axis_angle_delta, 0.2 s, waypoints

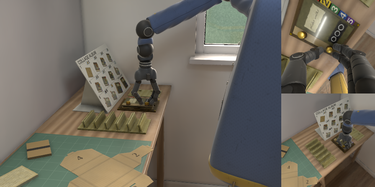R 715 -434 50, 1 -1 -100, -67 -74 0, 27, tips 0 -25 176, 15 24 178, -15 24 178. Base. Camera -86 861 654, 51 -79 -35, -85 -53 -2

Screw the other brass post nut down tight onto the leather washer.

position: -0.2 0.0 -0.1; rotation: -0.01 0.03 1.00 24.0; gripper: 2.7; thumb: 0.0 0.0 0.0; index: 0.0 0.0 0.0; middle: 0.0 -0.1 0.0
